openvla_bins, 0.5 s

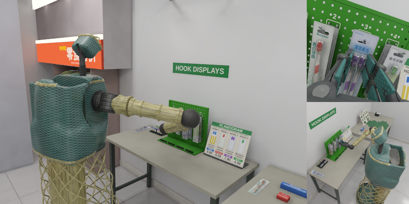R 258 172 1920, 73 -16 66, 68 16 -72, 31. Base. Camera 798, 2 -98 -21

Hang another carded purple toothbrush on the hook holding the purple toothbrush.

140 130 140 128 128 128 63 128 128 128
